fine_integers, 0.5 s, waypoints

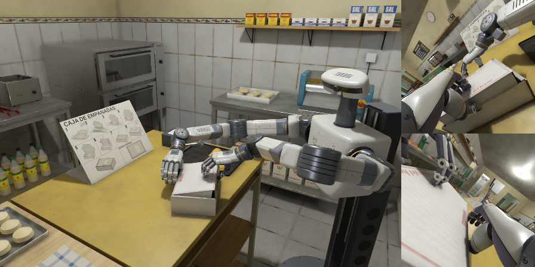R 720 -60 935, 13 46 -88, 25 84 48, 50, tips 16 14 125, 21 79 125, 4 79 125, -13 80 122, -27 82 109. L 570 -11 983, 35 -9 -93, -90 23 -36, 41, tips 15 -21 124, 21 -76 125, 4 -78 125, -12 -74 122, -28 -75 109. Base. Camera 764 963 1568, -13 -92 -38, -99 14 1
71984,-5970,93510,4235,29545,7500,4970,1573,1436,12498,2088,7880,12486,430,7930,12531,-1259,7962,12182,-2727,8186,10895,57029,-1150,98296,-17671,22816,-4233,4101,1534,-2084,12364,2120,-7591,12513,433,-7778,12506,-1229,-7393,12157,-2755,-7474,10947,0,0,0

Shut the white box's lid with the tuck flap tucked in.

72924,-6884,95948,4278,29525,7484,4909,1654,1495,12408,2095,7871,12483,348,7905,12533,-1261,7960,12186,-2796,8179,10908,56502,-752,96827,-18885,24376,-1045,4484,1525,-1694,12438,2125,-7720,12520,333,-7655,12514,-1227,-7641,12156,-2754,-7960,10947,-10,0,0
